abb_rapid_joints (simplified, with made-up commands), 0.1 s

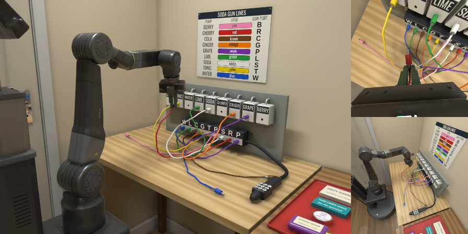R joints -11 18 70 7 75 -21, 570 61 230, 27 17 -95, 52 -85 -1, 8. Torso joints 264. Base. Camera -368 -861 501, 70 68 -24, 70 -72 1
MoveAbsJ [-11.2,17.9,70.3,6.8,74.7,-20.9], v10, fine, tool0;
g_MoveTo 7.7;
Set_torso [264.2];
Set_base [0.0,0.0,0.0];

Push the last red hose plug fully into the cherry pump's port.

MoveAbsJ [-6.3,20.3,66.5,5.5,75.8,-16.6], v400, fine, tool0;
g_MoveTo 0.0;
